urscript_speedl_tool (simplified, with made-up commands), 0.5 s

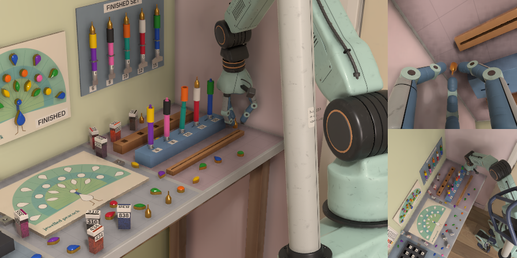R 126 703 1623, 8 99 9, -99 7 9, 23, tips 0 -20 146, 17 10 146, -17 10 147. Camera 733, 1 41 91, 100 -2 0

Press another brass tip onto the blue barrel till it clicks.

speedl(in_tool([-0.001, 0.002, 0.000, 0.00, 0.00, 0.00]), a=5)
rq_move(243)
set_thumb([0.000, 0.018, 0.000])
set_index([-0.012, -0.008, 0.000])
set_middle([0.016, -0.010, 0.000])
